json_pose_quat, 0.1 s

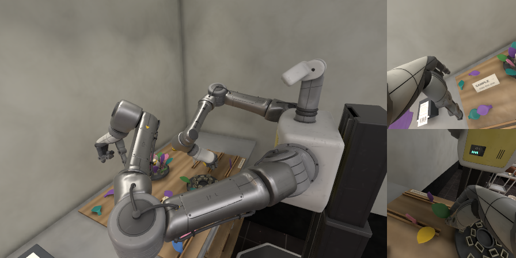R 425 -67 78, -3 -46 -89, -100 -2 4, 1, tips 16 38 135, 17 62 136, 7 47 74, -11 45 65. L 662 323 260, -1 0 -100, -99 -12 1, 73, tips 9 10 133, 17 -111 135, 7 -47 80, -11 -43 71. Base. Camera 100 726 641, 44 -81 -38, -88 -47 -3
{"right": {"position": [0.425, -0.067, 0.078], "rotation": [0.181, 0.698, -0.675, 0.156], "gripper": 0.001, "thumb": [0.016, 0.038, 0.135], "index": [0.017, 0.062, 0.136], "middle": [0.007, 0.047, 0.074], "ring": [-0.011, 0.045, 0.065]}, "left": {"position": [0.662, 0.323, 0.260], "rotation": [0.002, 0.750, -0.661, -0.002], "gripper": 0.073, "thumb": [0.009, 0.010, 0.133], "index": [0.017, -0.111, 0.135], "middle": [0.007, -0.047, 0.080], "ring": [-0.011, -0.043, 0.071]}, "base": [0.000, 0.000, 0.000]}

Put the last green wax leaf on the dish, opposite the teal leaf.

{"right": {"position": [0.429, -0.029, 0.081], "rotation": [0.229, 0.672, -0.675, 0.200], "gripper": 0.000, "thumb": [0.017, 0.044, 0.133], "index": [0.018, 0.056, 0.135], "middle": [0.007, 0.047, 0.073]}, "left": {"position": [0.662, 0.322, 0.260], "index": [0.017, -0.113, 0.135], "middle": [0.006, -0.047, 0.080], "ring": [-0.011, -0.043, 0.072]}}
